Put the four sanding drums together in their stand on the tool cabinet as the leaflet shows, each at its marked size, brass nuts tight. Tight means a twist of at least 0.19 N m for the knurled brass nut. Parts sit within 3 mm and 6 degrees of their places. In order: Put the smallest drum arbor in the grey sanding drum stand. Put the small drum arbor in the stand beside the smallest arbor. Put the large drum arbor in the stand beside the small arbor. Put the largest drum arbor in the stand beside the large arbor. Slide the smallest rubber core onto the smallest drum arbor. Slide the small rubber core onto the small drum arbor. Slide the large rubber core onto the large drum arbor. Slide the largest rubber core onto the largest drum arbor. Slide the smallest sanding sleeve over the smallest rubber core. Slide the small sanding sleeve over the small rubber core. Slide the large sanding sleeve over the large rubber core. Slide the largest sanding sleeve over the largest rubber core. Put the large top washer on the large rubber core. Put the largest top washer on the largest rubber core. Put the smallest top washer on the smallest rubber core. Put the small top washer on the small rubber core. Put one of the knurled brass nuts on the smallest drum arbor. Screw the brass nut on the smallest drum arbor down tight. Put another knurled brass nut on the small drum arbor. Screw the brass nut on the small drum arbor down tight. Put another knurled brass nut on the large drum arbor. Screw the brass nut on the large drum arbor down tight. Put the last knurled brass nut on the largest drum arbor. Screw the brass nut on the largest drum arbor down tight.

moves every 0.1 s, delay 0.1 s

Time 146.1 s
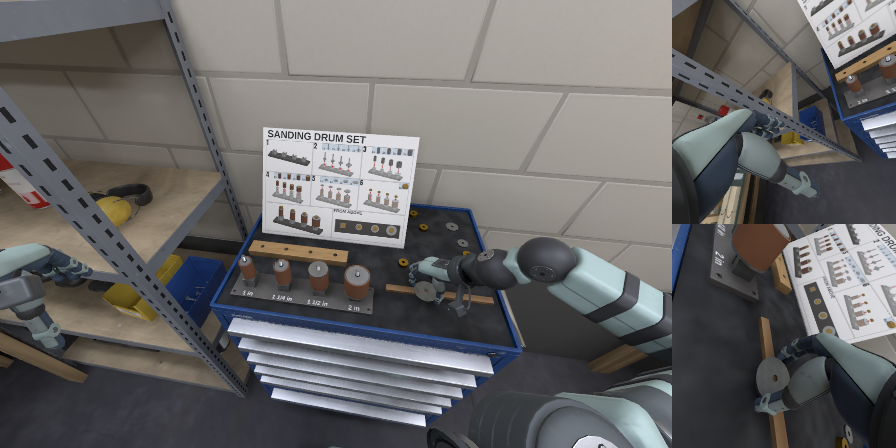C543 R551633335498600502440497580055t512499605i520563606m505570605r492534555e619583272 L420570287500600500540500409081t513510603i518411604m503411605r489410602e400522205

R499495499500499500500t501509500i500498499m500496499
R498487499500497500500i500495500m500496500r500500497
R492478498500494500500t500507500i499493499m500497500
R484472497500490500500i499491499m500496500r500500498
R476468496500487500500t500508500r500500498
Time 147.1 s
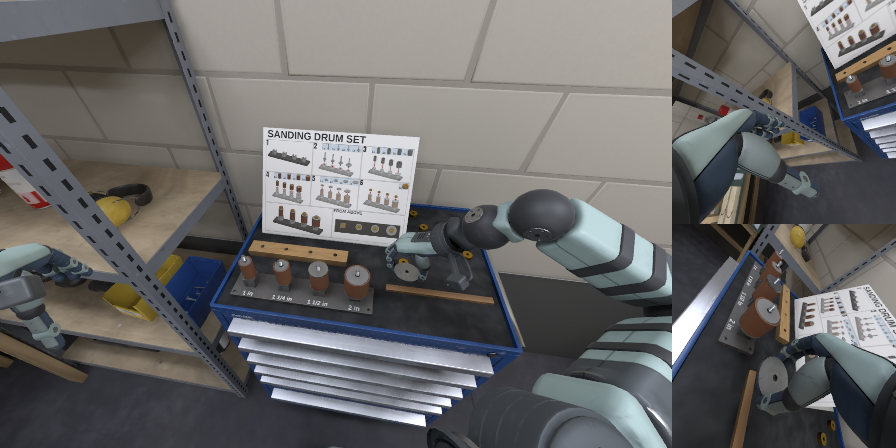C543 R533611333498600502416498554049t512502604i520563605m505564605r492534550e612574289 L420570287500600500540500409081t513510603i518411604m503411605r489410602e401522205

R461474494500483500500r500501499
R463478494500486500500
R469487495500489500500
R477498496500492500500r500501499
R487503497500495501500
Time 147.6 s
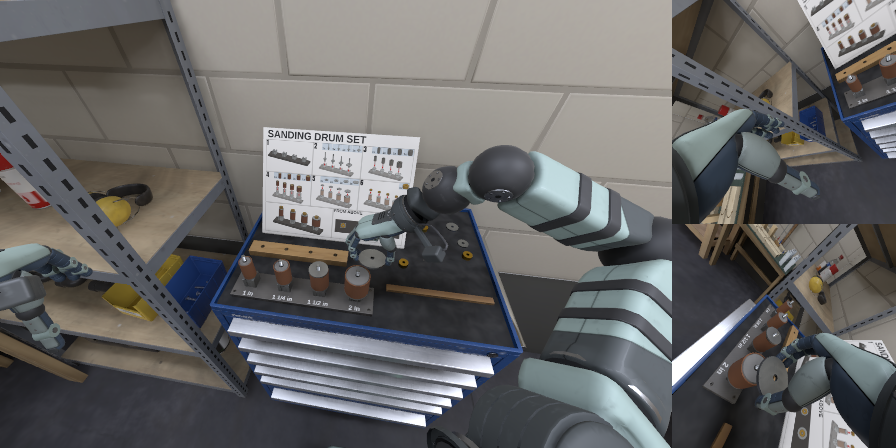C543 R514599330499600501404498527049t512502604i520563605m505564605r492535548e600562304 L420570286500600500540500409081t513510603i518411604m503411605r489410602e401522204

R496502498
R500500499
R501499499500500500500
R500499499
R498503498502500500500
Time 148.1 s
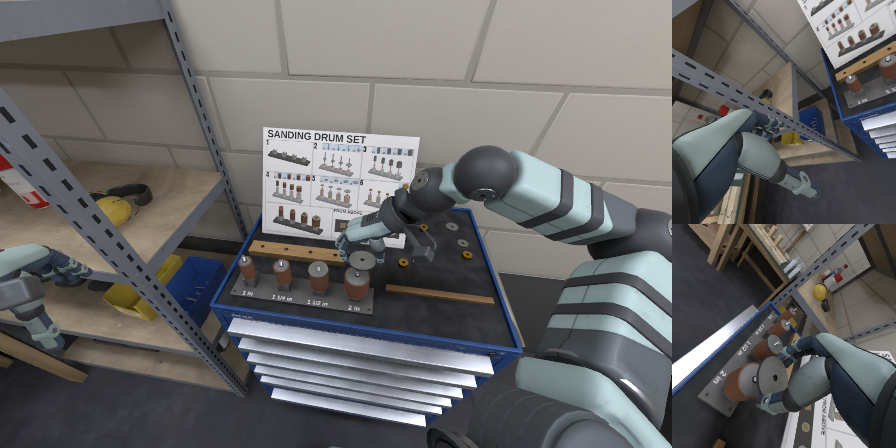C543 R510600330498600501403498523049t512502604i520563605m505564605r492535547e597562306 L420570286500600500540500409081t513510603i518411604m503411605r489410602e401522204

R496511498505500500500
R496514498506500500500
R497513498504500500500
R499512498
R500512499
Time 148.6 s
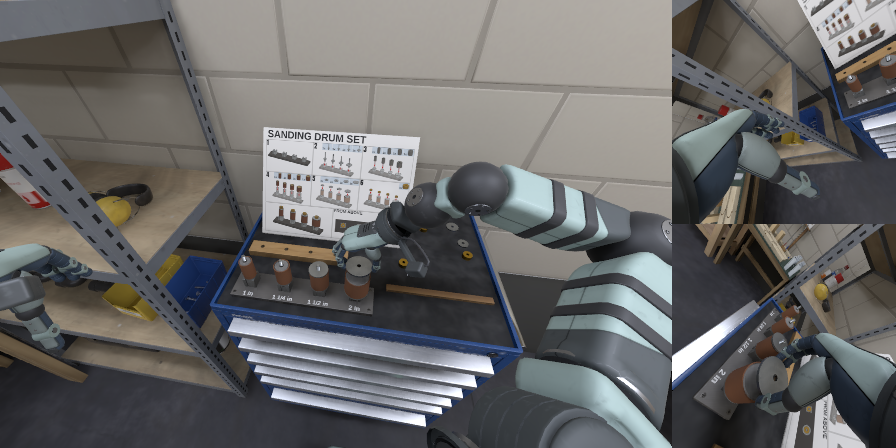C543 R509606329498600508403496523049t512502604i520563605m505564605r492535547e598564306 L420570286500600500540500409081t513510603i518411604m503411605r489410602e401522204

R500512499
R500511499
R500507499
R500503498
hold
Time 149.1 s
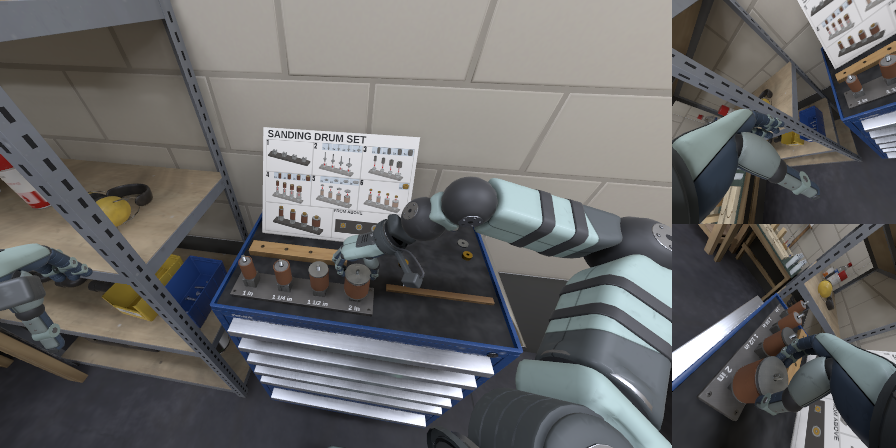C543 R509611330498600507403496523049t512502604i520563605m505564605r492535547e598566306 L420570286500600500540500409081t513510603i518411604m503411605r489410602e401522204

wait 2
R500499499t501505501i500497500m500499500
Rt500501500i500500501m500500501
Rt500499500i500501500m500501500
R500499499
Rt500499500i500501499m500501499
Rt500499500i500501500m500502500
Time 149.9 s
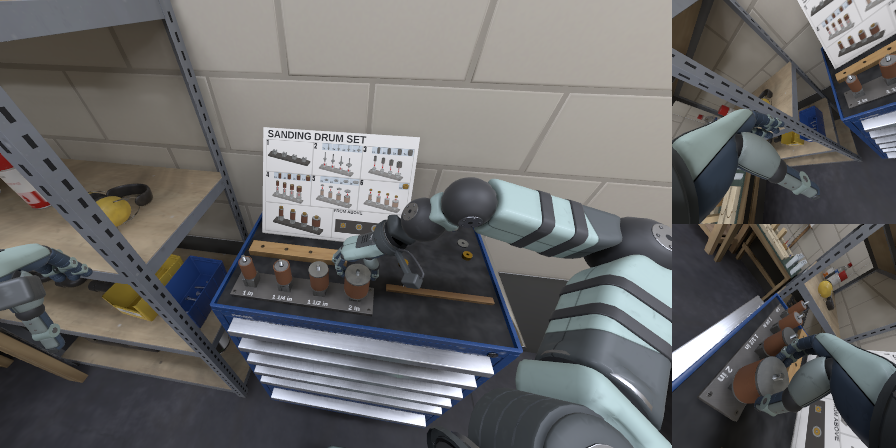C543 R509611330498600507403496523053t512500604i520565605m505566605r492535547e598566306 L420570286500600500540500409081t513510603i518411604m503411605r489410602e401522204

R500498499t500495500i500505500m500505500
R500497499t500494500i500511500m500511500r500499504
R500494498t501497500i500512500m500511500r500498505
R500490498t501501500r500498505
R500485499t501503500r500500504e496498503
R500481499t500503500r500500503
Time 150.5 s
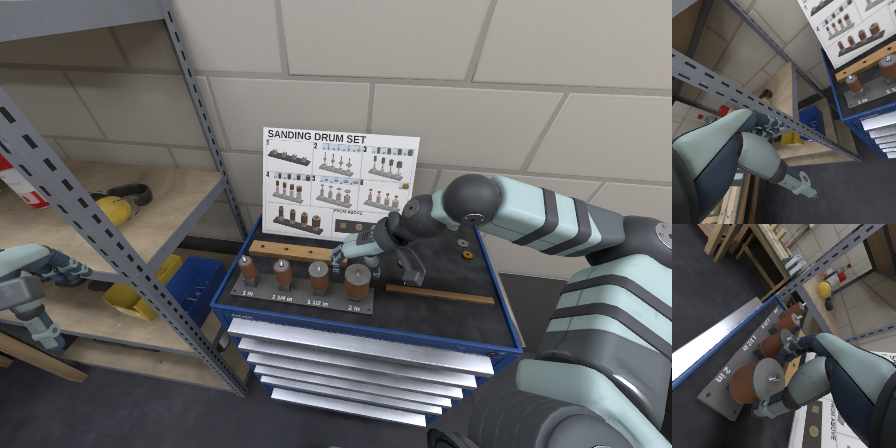C543 R509609329498600508403496523069t512496604i520577605m505577605r492533552e598565305 L420570286500600500540500409081t513510603i518411604m503411605r489410602e401522204

R500483498t500503500 L500500499
R500486499t500503500
R500492499r500500501
hold
hold
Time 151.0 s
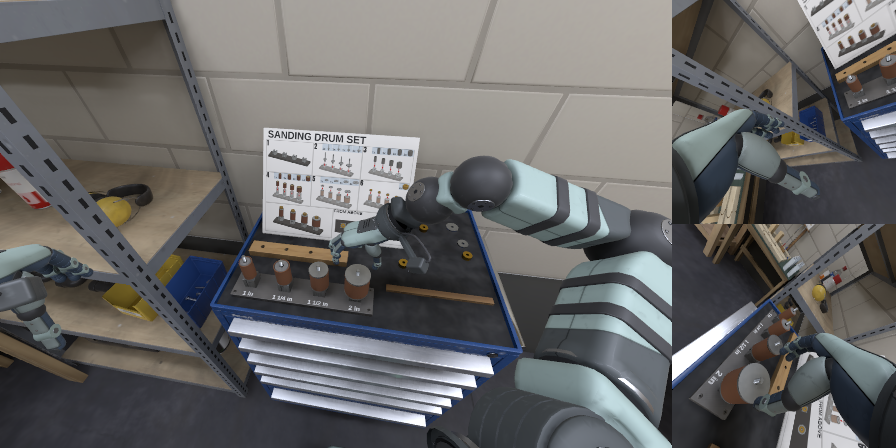C543 R509601330498600508403496523065t513500604i520578605m505578605r492533555e597563306 L420571287500600500540500409081t513510603i518411604m503411605r489410602e401523204

hold
Rm500499500
Rt500497500i498504500m499490499
Rt500493500i496508500m499468485
Rt500490500i494509499m500462469
Rt500492499i494506498m500473463
